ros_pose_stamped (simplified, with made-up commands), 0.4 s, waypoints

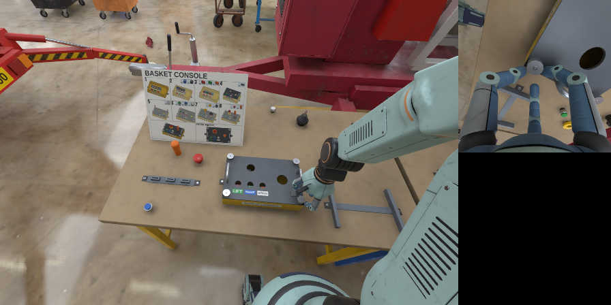R 319 -18 78, 0 0 -100, 100 2 0, 31, tips 0 -24 146, 20 12 147, -20 11 147. Base. Camera 41 217 701, 57 5 -82, 10 -100 0
pose: {position: {x: 0.3191, y: -0.0184, z: 0.0777}, orientation: {x: -0.699, y: -0.715, z: -0.001, w: 0.001}}
gripper: {position: 0.0306}
thumb: {thumb_x: 0.0000, thumb_y: -0.0238, thumb_z: 0.1463}
index: {index_x: 0.0197, index_y: 0.0120, index_z: 0.1467}
middle: {middle_x: -0.0201, middle_y: 0.0113, middle_z: 0.1466}
base: {forward: 0.0000, left: 0.0000, turn_left: 0.000}

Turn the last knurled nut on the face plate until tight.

pose: {position: {x: 0.3211, y: 0.0107, z: 0.0776}, orientation: {x: -0.699, y: -0.715, z: -0.001, w: 0.001}}
gripper: {position: 0.0308}
index: {index_x: 0.0207, index_y: 0.0120, index_z: 0.1466}
middle: {middle_x: -0.0199, middle_y: 0.0114, middle_z: 0.1467}
base: {forward: 0.0000, left: 0.0002, turn_left: 0.000}
